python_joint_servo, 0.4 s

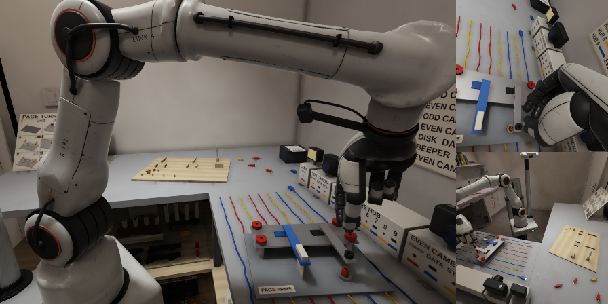R joints 61 16 86 5 88 -113, 418 -422 133, -11 -4 -99, 94 32 -11, 4, tips 22 58 173, 33 85 177, 9 82 176, -14 57 90, -30 56 81. Torso joints 333. Base. Camera -17 -500 380, 71 65 -27, 67 -74 0
arm.servo_j([1.059, 0.273, 1.502, 0.091, 1.542, -1.971])
arm.gripper.move(0.004)
arm.move_thumb(0.022, 0.058, 0.173)
arm.move_index(0.033, 0.085, 0.177)
arm.move_middle(0.009, 0.082, 0.176)
arm.move_ring(-0.014, 0.057, 0.090)
arm.move_little(-0.030, 0.056, 0.081)
torso.move(0.333)
base.move(0.000, 0.000, 0.000)

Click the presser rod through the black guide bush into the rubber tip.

arm.servo_j([0.930, 0.145, 1.599, 0.110, 1.494, -1.825])
arm.gripper.move(0.023)
arm.move_thumb(0.021, 0.044, 0.177)
arm.move_index(0.034, 0.089, 0.178)
arm.move_middle(0.009, 0.089, 0.178)
arm.move_ring(-0.014, 0.058, 0.094)
arm.move_little(-0.030, 0.055, 0.084)
